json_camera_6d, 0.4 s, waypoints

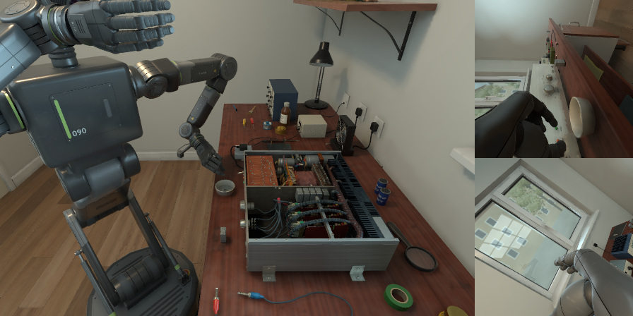R -140 -254 437, 88 -33 34, 47 49 -74, 96, tips 15 -12 123, 21 106 124, 4 106 125, -13 107 122, -28 104 102. L -62 54 1051, 77 60 23, 0 -36 93, 13, tips 15 -27 124, 15 -66 125, 7 -44 74, -10 -40 66, -21 -39 60. Camera 684, -1 -84 -54
{"right": {"position": [-0.140, -0.254, 0.437], "rotation": [-0.074, -0.808, -0.585, 0.466, 0.491, -0.737], "gripper": 0.096, "thumb": [0.015, -0.012, 0.123], "index": [0.021, 0.106, 0.124], "middle": [0.004, 0.106, 0.125], "ring": [-0.013, 0.107, 0.122], "little": [-0.028, 0.104, 0.102]}, "left": {"position": [-0.062, 0.054, 1.051], "rotation": [-0.639, 0.717, 0.278, 0.000, -0.362, 0.932], "gripper": 0.013, "thumb": [0.015, -0.027, 0.124], "index": [0.015, -0.066, 0.125], "middle": [0.007, -0.044, 0.074], "ring": [-0.010, -0.040, 0.066], "little": [-0.021, -0.039, 0.060]}}

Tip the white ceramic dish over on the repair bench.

{"right": {"position": [-0.140, -0.254, 0.437], "rotation": [-0.076, -0.807, -0.586, 0.466, 0.490, -0.736], "gripper": 0.096, "thumb": [0.015, -0.012, 0.123], "index": [0.021, 0.106, 0.124], "middle": [0.004, 0.106, 0.125], "ring": [-0.013, 0.107, 0.122], "little": [-0.028, 0.104, 0.102]}, "left": {"position": [-0.056, 0.084, 1.072], "rotation": [-0.638, 0.718, 0.279, 0.000, -0.362, 0.932], "gripper": 0.004, "thumb": [0.016, -0.035, 0.123], "index": [0.016, -0.060, 0.124], "middle": [0.007, -0.044, 0.073], "ring": [-0.010, -0.040, 0.065], "little": [-0.021, -0.039, 0.059]}}
